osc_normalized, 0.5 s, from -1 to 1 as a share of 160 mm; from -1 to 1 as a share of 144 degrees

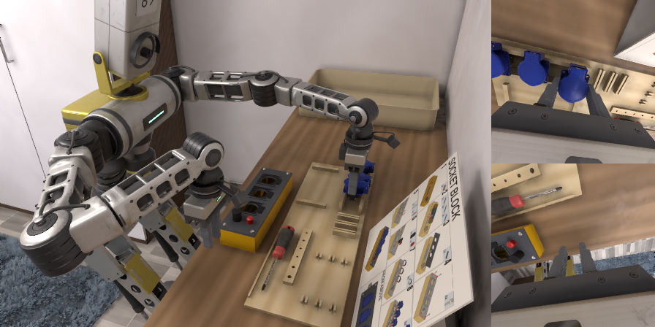R 365 -242 131, 0 0 -100, -7 -100 0, 24. L 621 118 83, 0 0 -100, -3 -100 0, 49. Base. Camera 675 -836 707, -31 80 -51, 94 34 -4

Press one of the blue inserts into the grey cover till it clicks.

[0.000, 0.000, 0.000, 0.000, 0.000, 0.000, 0.57, -0.465, -0.277, 0.157, 0.001, 0.001, -0.004, 0.28, 0.000, 0.000, 0.000]
